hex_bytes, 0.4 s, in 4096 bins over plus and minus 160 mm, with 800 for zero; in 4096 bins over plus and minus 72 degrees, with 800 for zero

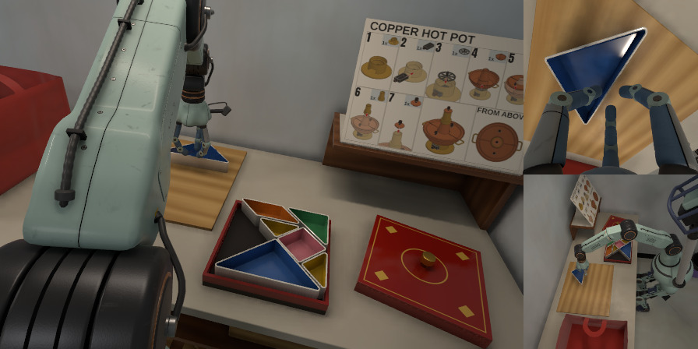R -144 456 782, 0 100 0, -18 0 -98, 30, tips 0 -23 147, 19 12 146, -20 12 146. Base. Camera 528, 6 55 83, 99 -10 0

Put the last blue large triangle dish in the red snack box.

7FE803908800800800E5D80084B7FD7C17DE80183E7D4801800800800
